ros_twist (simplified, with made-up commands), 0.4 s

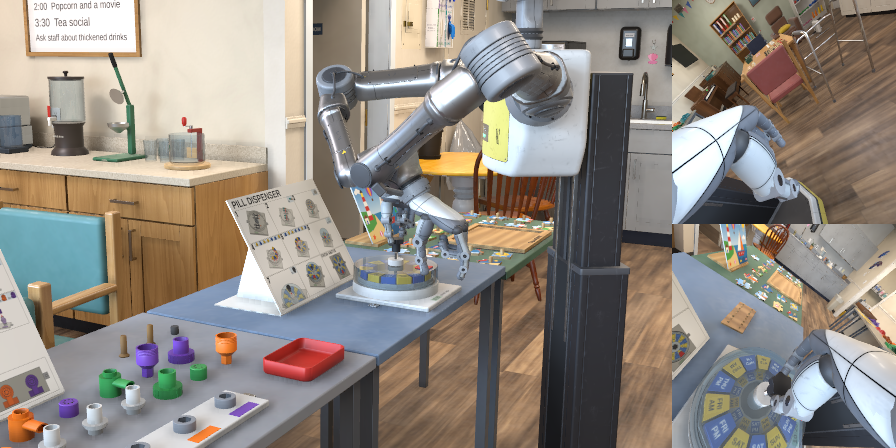R 327 -148 148, 0 0 -100, -69 -72 0, 19, tips 15 26 134, 17 73 135, 7 48 68, -11 47 60. L 326 399 203, -1 0 -100, 87 -50 0, 35, tips 13 -15 134, 16 -86 135, 7 -47 80, -11 -43 71. Base. Camera 659 1918 600, -8 -98 -20, -100 8 0

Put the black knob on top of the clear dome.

right_twist: {linear: {x: 0.000, y: -0.004, z: -0.009}, angular: {x: 0.00, y: 0.00, z: 0.00}}
right_gripper: {position: 0.004}
right_thumb: {thumb_x: 0.000, thumb_y: 0.000, thumb_z: 0.000}
right_index: {index_x: 0.000, index_y: 0.000, index_z: 0.000}
right_middle: {middle_x: 0.000, middle_y: 0.000, middle_z: 0.000}
right_ring: {ring_x: 0.000, ring_y: 0.000, ring_z: 0.000}
left_twist: {linear: {x: 0.000, y: 0.000, z: 0.000}, angular: {x: 0.00, y: 0.00, z: 0.00}}
left_gripper: {position: 0.035}
left_thumb: {thumb_x: 0.000, thumb_y: 0.000, thumb_z: 0.000}
left_index: {index_x: 0.000, index_y: 0.000, index_z: 0.000}
left_middle: {middle_x: 0.000, middle_y: 0.000, middle_z: 0.000}
left_ring: {ring_x: 0.000, ring_y: 0.000, ring_z: 0.000}
cmd_vel: {linear: {x: 0.000, y: 0.000}, angular: {z: 0.000}}
